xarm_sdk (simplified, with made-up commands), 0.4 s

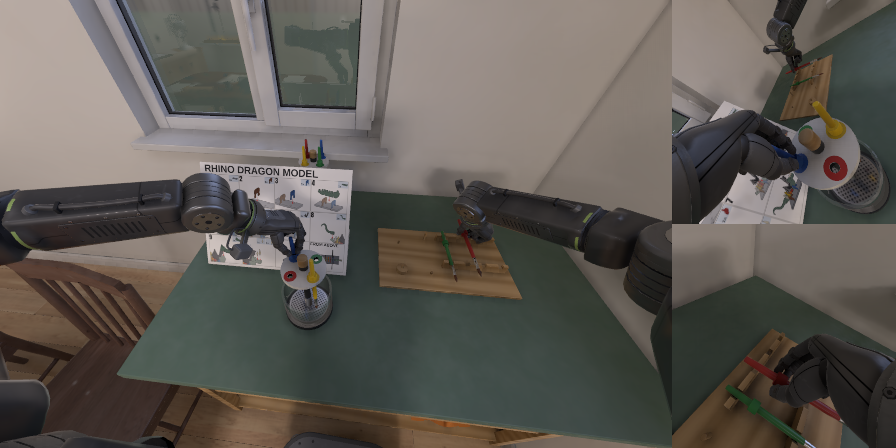R 663 -293 895, 32 20 -93, 13 -98 -17, 12, tips 13 26 105, 19 52 106, 5 51 105, -8 35 50, -18 33 46. L 449 148 1004, 4 -7 -100, -69 72 -8, 5, tips 14 -29 105, 20 -46 105, 5 -48 105, -9 -35 51, -18 -33 46. Base. Camera 136 12 1396, 71 10 -69, 14 -99 0
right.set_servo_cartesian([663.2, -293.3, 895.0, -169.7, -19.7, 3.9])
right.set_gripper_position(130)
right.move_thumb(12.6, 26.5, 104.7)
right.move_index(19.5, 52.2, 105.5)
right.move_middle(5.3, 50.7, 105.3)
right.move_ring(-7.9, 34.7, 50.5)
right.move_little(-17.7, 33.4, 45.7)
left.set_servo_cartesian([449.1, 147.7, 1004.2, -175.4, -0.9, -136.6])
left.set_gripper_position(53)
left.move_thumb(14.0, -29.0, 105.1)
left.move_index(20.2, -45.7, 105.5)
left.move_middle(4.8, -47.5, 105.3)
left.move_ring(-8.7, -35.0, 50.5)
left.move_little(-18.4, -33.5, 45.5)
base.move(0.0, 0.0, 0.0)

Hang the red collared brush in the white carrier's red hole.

right.set_servo_cartesian([639.2, -263.1, 943.9, -168.8, -26.8, 13.7])
right.set_gripper_position(0)
right.move_thumb(13.6, 33.2, 103.3)
right.move_index(19.0, 49.0, 104.7)
right.move_middle(4.8, 47.2, 104.5)
right.move_ring(-8.0, 34.8, 50.4)
right.move_little(-17.6, 33.2, 46.4)
left.set_servo_cartesian([448.3, 147.7, 1022.9, -175.4, -0.8, -136.6])
left.set_gripper_position(198)
left.move_thumb(14.0, -23.7, 105.2)
left.move_index(20.2, -55.6, 105.5)
left.move_middle(4.8, -54.2, 105.3)
left.move_ring(-8.7, -35.0, 52.0)
left.move_little(-17.5, -32.5, 48.1)
base.move(0.1, 0.0, 0.0)
